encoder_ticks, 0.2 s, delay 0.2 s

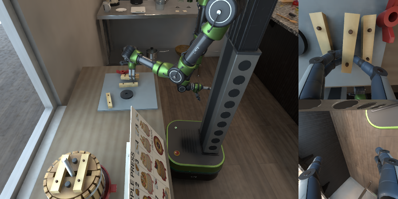R joints -10 -8 28 7 -109 10, -72 -236 588, -75 -13 -64, 65 -7 -75, 126, tips 0 -75 146, 12 74 147, -12 74 147. L joints -30 18 80 35 -78 118, 507 -100 830, 0 0 -100, -3 -100 0, 20, tips 0 18 144, 12 -19 146, -12 -20 146. Torso joints 647. Base. Camera 310 998 1604, 6 -74 -67, -100 -7 0
1938,1953,2367,2124,808,2165,126,0,-75,146,12,74,147,-12,74,147,1704,2250,2960,2449,1157,3385,20,0,18,144,12,-19,146,-12,-20,146,647,0,0,2048

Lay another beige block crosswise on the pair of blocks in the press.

1938,1953,2366,2124,809,2165,126,0,-75,146,12,74,147,-12,74,147,1731,2306,3015,2508,910,3250,5,0,-3,135,12,-2,139,-12,-2,139,648,0,0,2048
